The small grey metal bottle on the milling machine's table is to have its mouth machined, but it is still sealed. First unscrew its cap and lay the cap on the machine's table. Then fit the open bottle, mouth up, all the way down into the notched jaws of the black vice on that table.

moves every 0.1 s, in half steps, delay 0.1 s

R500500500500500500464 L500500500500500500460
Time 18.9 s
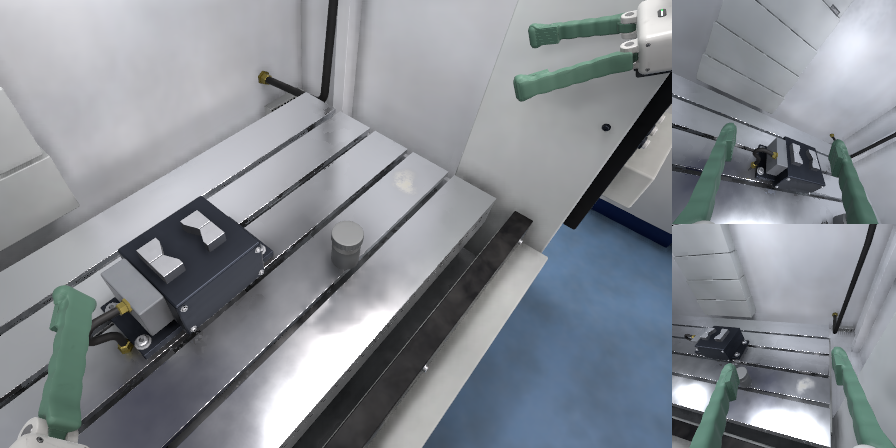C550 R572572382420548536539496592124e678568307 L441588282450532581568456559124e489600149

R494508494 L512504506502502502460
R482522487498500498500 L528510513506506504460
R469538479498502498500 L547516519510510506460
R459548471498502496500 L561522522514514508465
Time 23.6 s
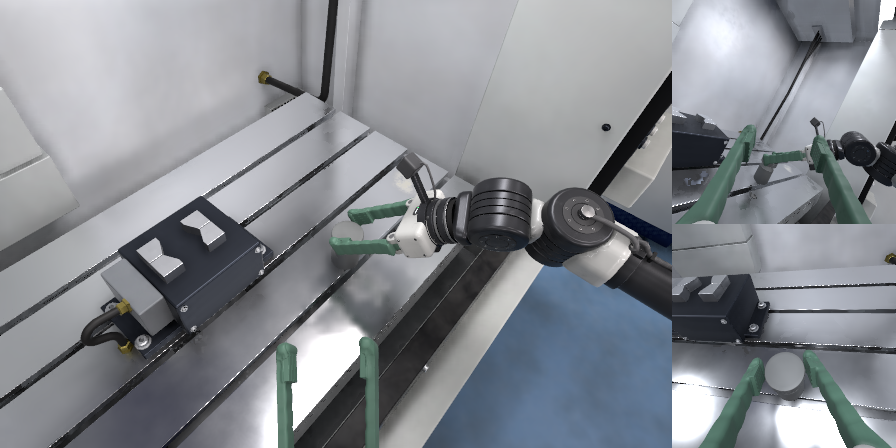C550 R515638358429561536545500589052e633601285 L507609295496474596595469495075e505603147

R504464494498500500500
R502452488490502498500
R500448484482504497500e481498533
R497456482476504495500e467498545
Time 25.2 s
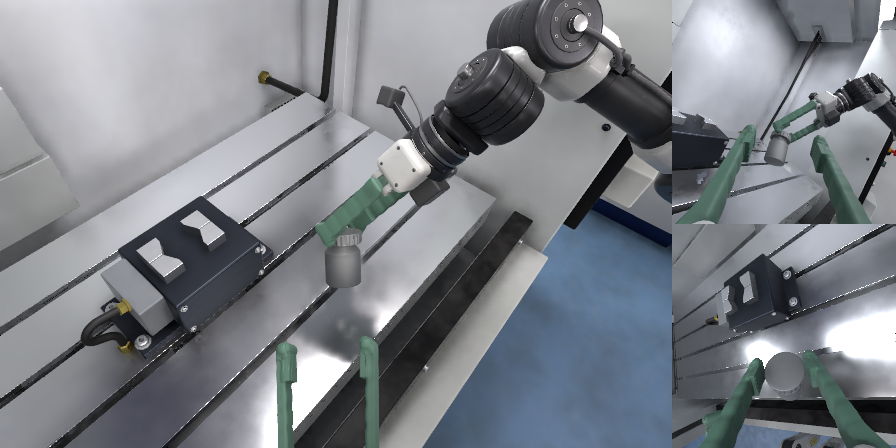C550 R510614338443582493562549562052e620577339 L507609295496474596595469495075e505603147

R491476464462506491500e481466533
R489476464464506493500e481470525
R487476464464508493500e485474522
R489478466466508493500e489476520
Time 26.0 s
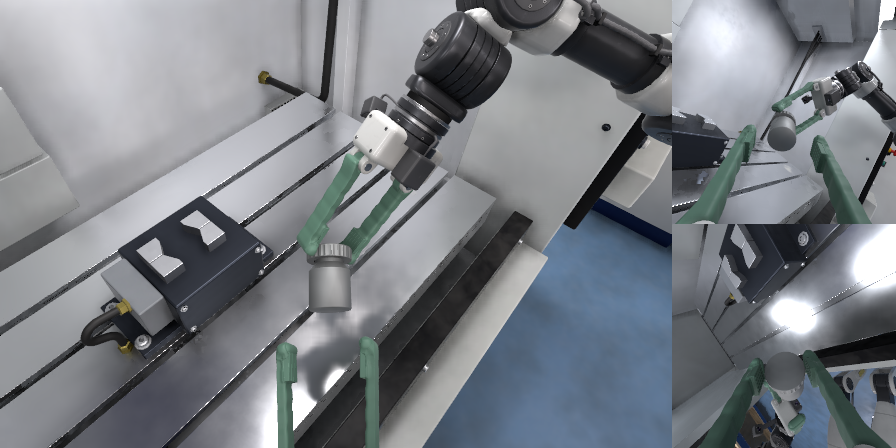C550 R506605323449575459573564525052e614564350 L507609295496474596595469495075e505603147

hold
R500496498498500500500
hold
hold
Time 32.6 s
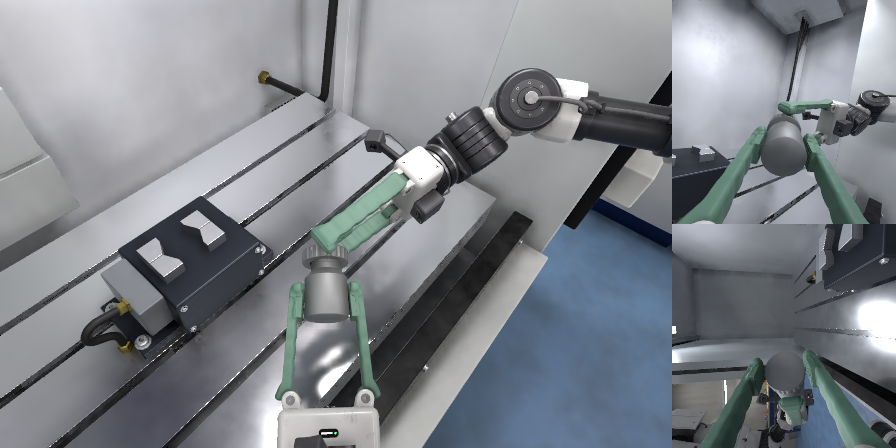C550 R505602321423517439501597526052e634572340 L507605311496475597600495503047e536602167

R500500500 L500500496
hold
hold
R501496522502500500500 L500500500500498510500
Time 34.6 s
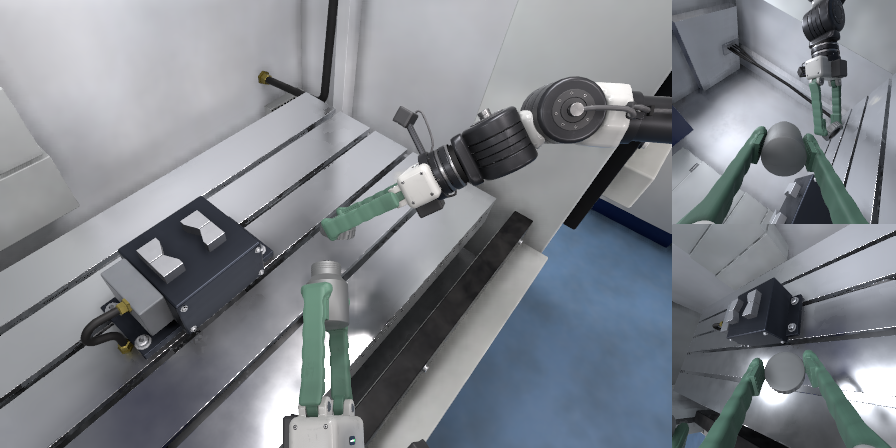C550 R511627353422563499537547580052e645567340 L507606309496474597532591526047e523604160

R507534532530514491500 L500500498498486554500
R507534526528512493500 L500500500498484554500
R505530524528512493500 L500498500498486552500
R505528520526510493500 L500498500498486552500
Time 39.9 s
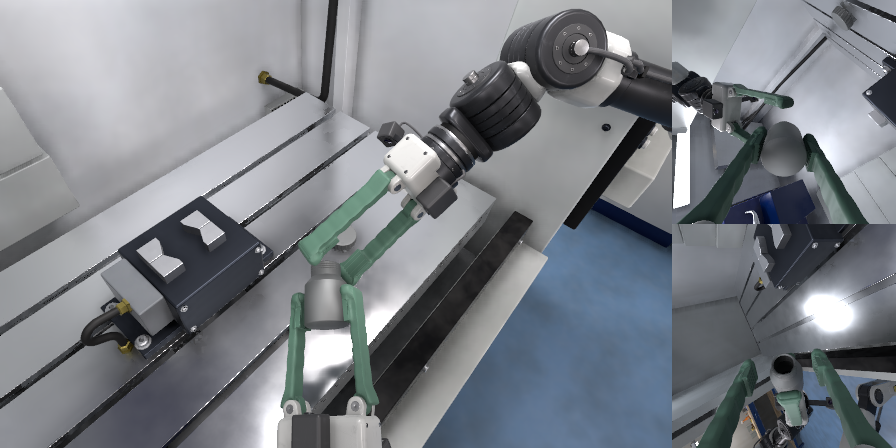C550 R507604316431556454551583523070e632571342 L507606309496475597414551510047e508604159

R497510474
R498506486
hold
hold
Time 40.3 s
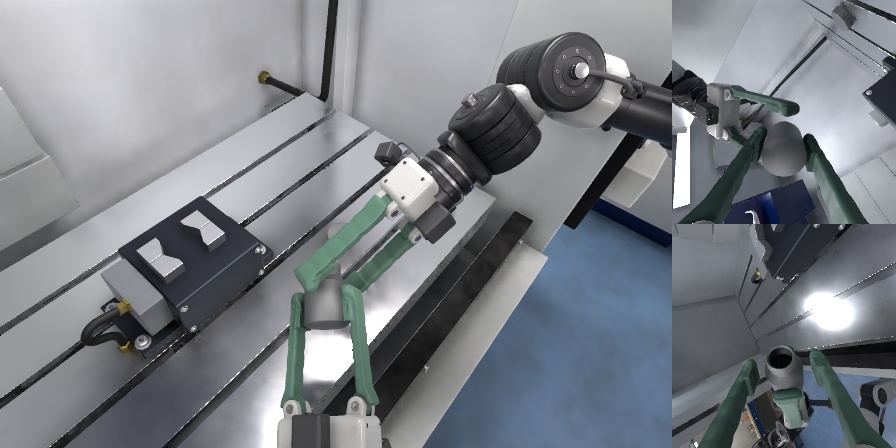C550 R506606310431556454551583523071e632573340 L507606309496475597414551510047e508604159

R500500500500500500460
R500500500500500500460
R500500500500500500460
hold
R500500500500500500460
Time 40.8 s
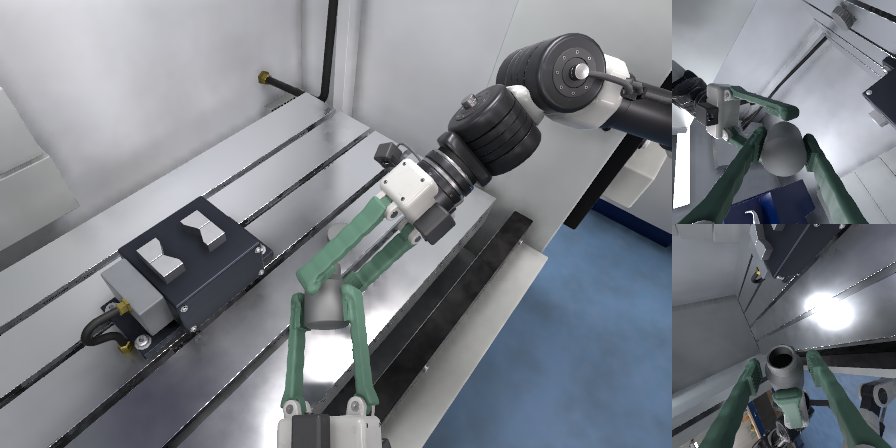C550 R506606310431556454551583523056e631573340 L507606309496475597414551510047e508604159

R500498500500500500460
R500498500500500500490
R500500500500500500490
R500500500500500500490
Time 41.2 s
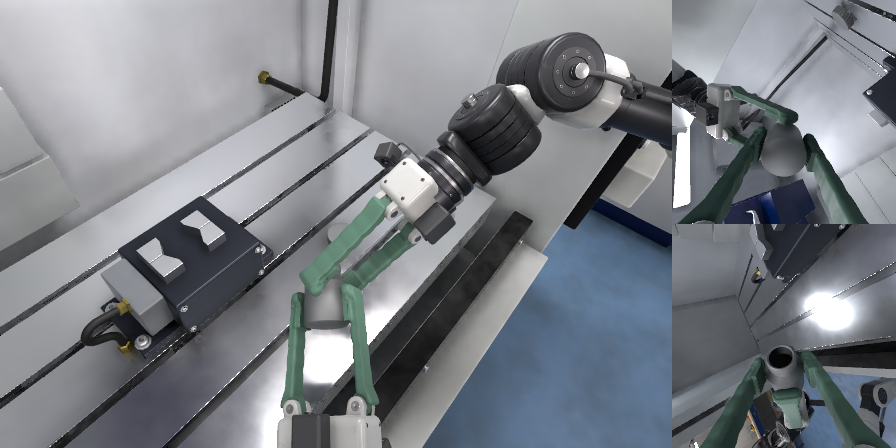C550 R506606310431556454552582523047e631573340 L507606309496474597414551510047e508604159

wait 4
L500500500500500500519
hold
hold
hold
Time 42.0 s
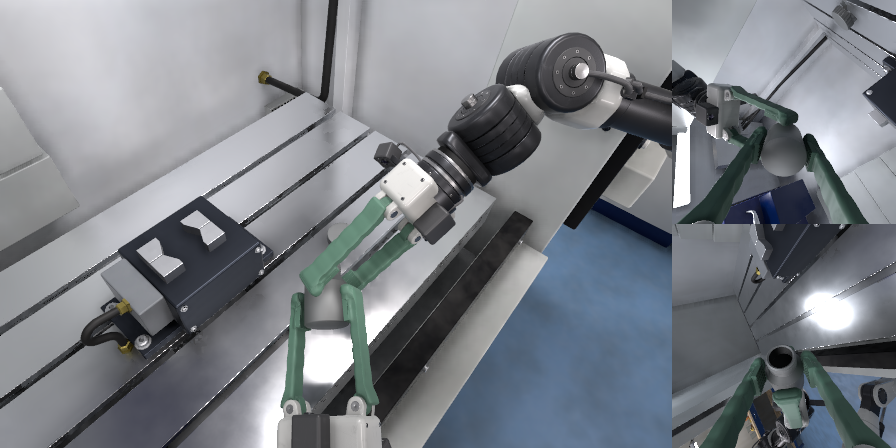C550 R506606310431556454552582523047e631573340 L507606309496474597414551510049e508604159

hold
hold
R500498510 L502500494500500500514
R499492528 L502504486
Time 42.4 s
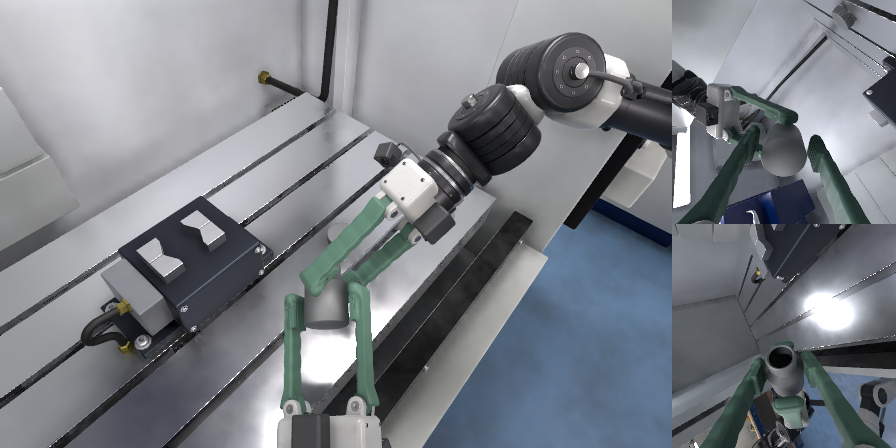C550 R506606310431556454552582523047e631573340 L507606309496474597414551510066e508604159

R491490544504500500500 L501506476
R478490555510500500500 L501508470e493498472
R465494549520498501500 L501510466
R455500533530498503500 L501510464
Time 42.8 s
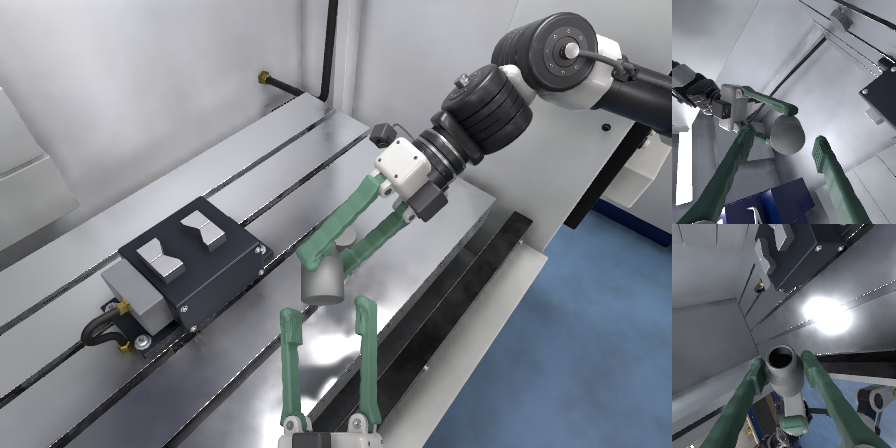C550 R504604319431557456551582526047e629570343 L507607305496475597414551510080e508604155

R451506519536498503500 L501508468
R450506513538500503500 L501506476
R450506511538500503500 L500504486
R450508513538498503500 L500500494
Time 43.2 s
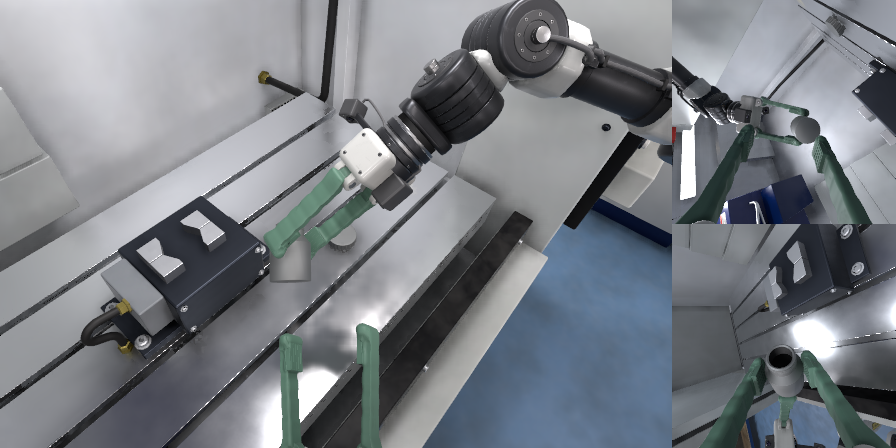C550 R493605324430565470549574547047e618570346 L507609298496475597414551510080e508604149

R450506513538498503500
R450506513538500503500
R450506513538500503500
R452506515538498503500
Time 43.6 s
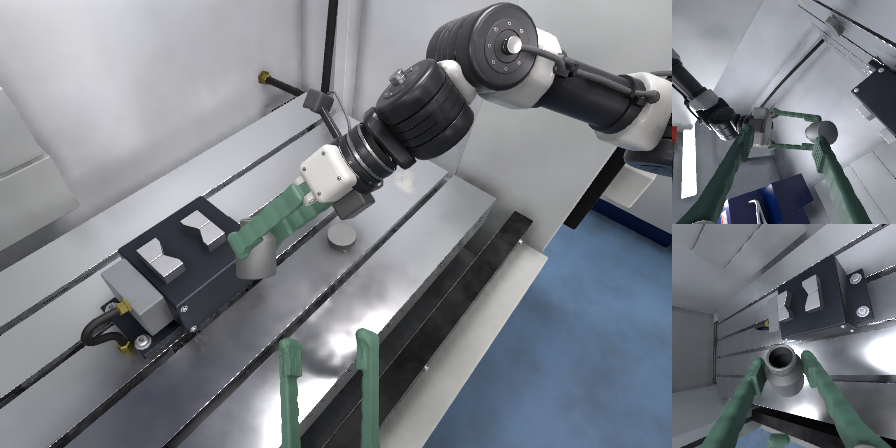C550 R482607327429570489547558567047e608571345 L507609297496475597414551510080e508603148

R452506515538498505500
R452508517536498505500
R453510519538498505500
R455510521538498505500
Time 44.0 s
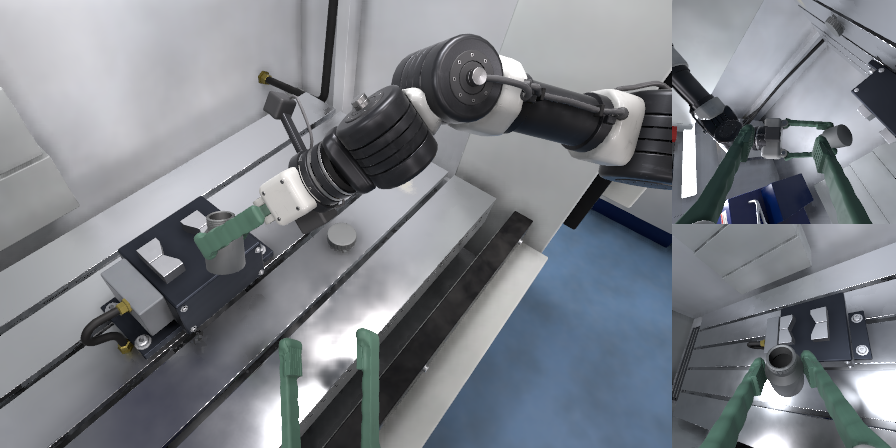C550 R471609331428569507544538581047e600574342 L507609297496475597414551510080e508603148

R457512523538500505500
R459512527536500505500
R459514529534498505500
R459516533532498503500
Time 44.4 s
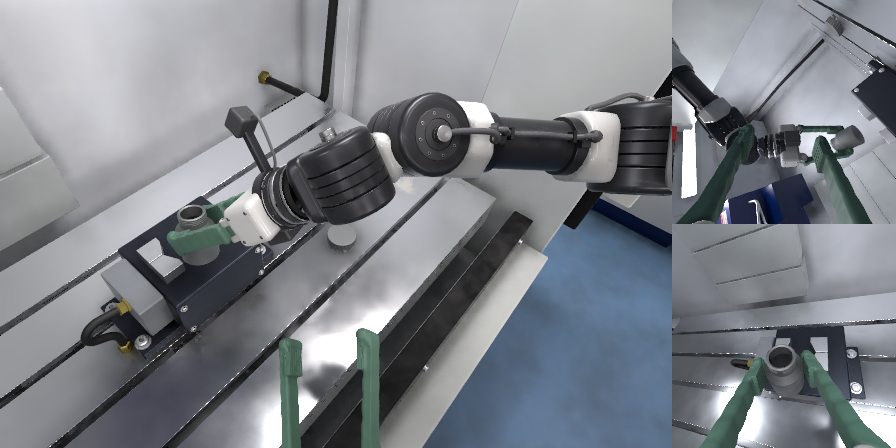C550 R461611336426563525542515589047e595575340 L507609297496475597414551510080e508603148

R461518533524500503500
R465516531
R477512523504500502500
R490506510
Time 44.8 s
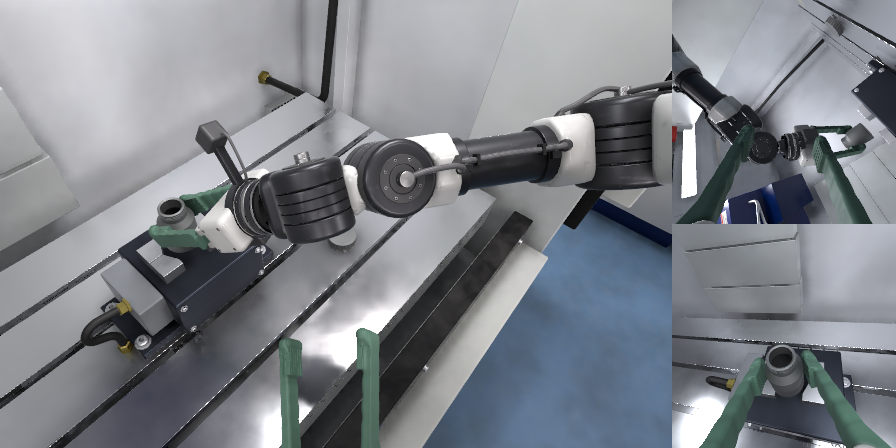C550 R453615343425556534542500591047e588572341 L507609297496474597414551510080e508603148

hold
R500498500
hold
R500504500
R502512500
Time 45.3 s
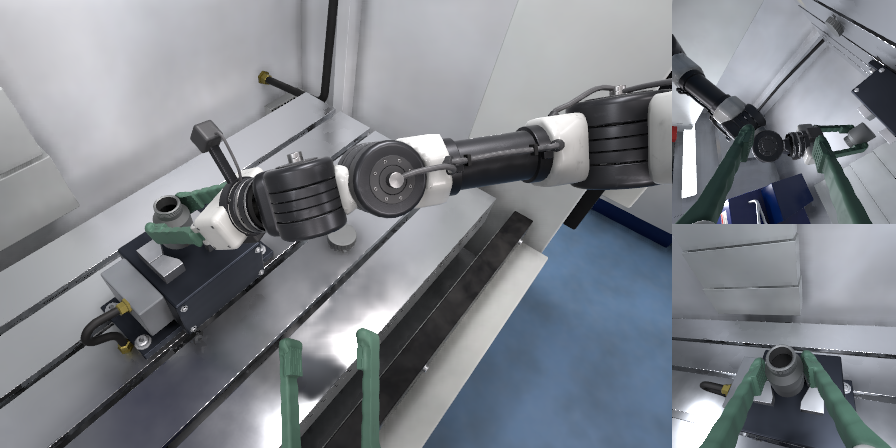C550 R451616344425556535541500591047e587572341 L507609297496474597414551510080e508603148

R504520498
R502522500
R500524500
R500522500
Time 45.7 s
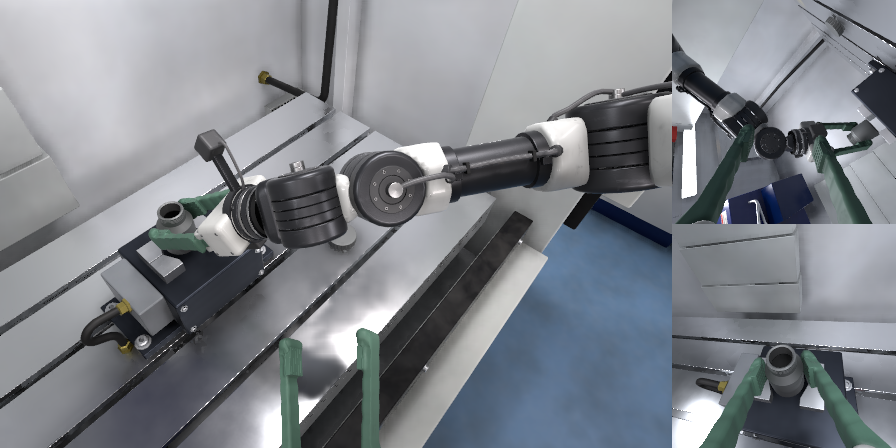C550 R452619344425556534541500591047e588573340 L507609297496475597414551510080e508603148

R500518500
R500516500
R502510500
R502504498
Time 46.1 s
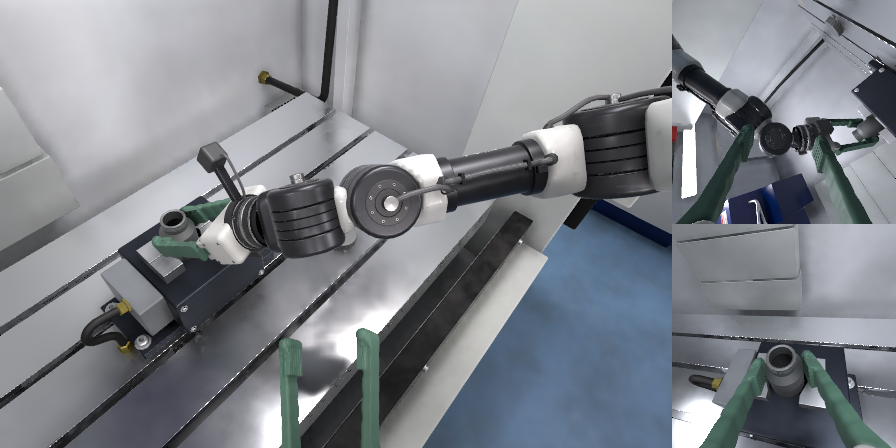C550 R452624344425556535541500591047e587573339 L507609297496474597414551510080e508603148

hold
hold
R500502500500500500538
hold
R500500500
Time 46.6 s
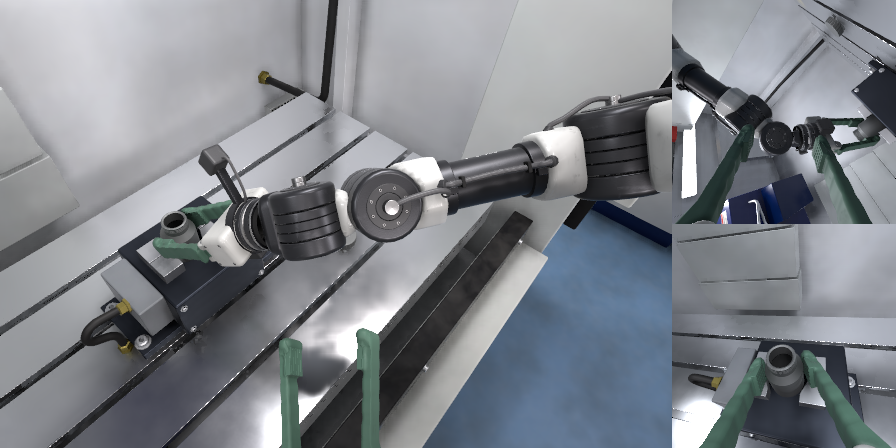C550 R452624344424555535542500591047e587574339 L507609297496474597414551510080e508603148

R502496500
R510486496
R522480491 L500500500
R536470485
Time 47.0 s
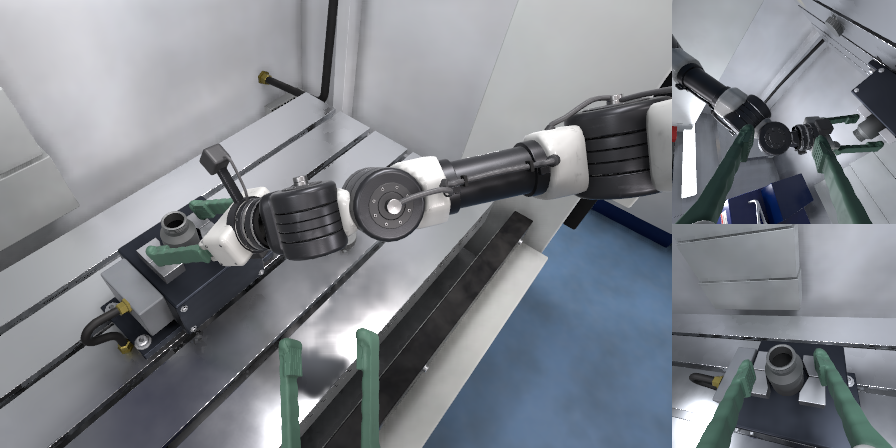C550 R453623343424556535542500591085e588573339 L507609297496474597414551510080e508603148

R543462481
R551454476
R559448474
R563444472
